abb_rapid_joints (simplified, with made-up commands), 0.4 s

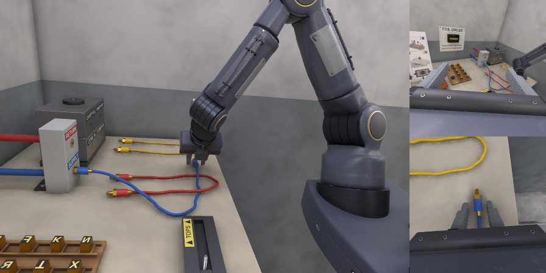R joints -17 38 -23 111 -60 50 136, 430 -342 24, 0 -58 -81, -100 0 0, 33. L joints 37 -31 -2 141 80 68 62, 330 202 323, 80 -60 -7, -59 -80 9, 110. Torso joints 506. Base. Camera 527 353 348, -16 -93 -33, -99 13 10
T_ROB_R: MoveAbsJ [-16.6,37.9,-22.7,111.2,-60.0,50.2,135.5], v10, fine, tool0;
T_ROB_R: g_MoveTo 32.9;
T_ROB_L: MoveAbsJ [37.1,-30.6,-1.9,141.4,79.7,68.4,62.1], v10, fine, tool0;
T_ROB_L: g_MoveTo 110.0;
Set_torso [506.3];
Set_base [0.0,0.0,0.0];

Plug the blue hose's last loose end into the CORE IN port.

T_ROB_R: MoveAbsJ [-15.9,38.8,-23.0,111.2,-60.8,49.0,136.1], v30, fine, tool0;
T_ROB_R: g_MoveTo 0.0;
Set_base [0.2,0.0,0.0];
